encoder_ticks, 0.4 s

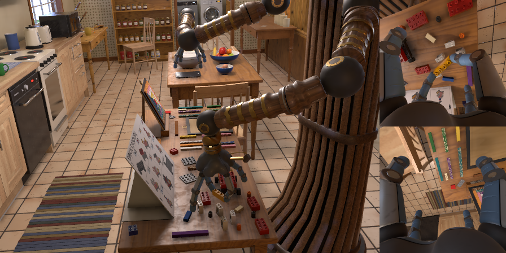R joints 29 66 79 95 -66 -102 -130, 259 -852 1074, 0 0 -100, 98 18 0, 195, tips 0 -110 179, 109 0 179, 0 109 179, -109 0 179. L joints 44 75 -115 90 80 -70 -30, 636 226 869, -13 -2 -99, -16 99 0, 57, tips 0 38 178, 115 0 177, 0 -39 178, -115 0 177. Torso joints 483. Base. Camera 1150 1199 1598, -36 -85 -39, -91 41 -4
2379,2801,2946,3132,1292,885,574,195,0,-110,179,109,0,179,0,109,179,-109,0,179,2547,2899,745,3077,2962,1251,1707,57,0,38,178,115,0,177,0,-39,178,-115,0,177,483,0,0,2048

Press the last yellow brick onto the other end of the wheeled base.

2379,2801,2945,3132,1291,885,574,195,0,-110,179,109,0,179,0,109,179,-109,0,179,2564,2882,747,3142,2933,1255,1954,43,0,20,170,115,0,177,0,-12,166,-115,0,177,482,0,0,2048
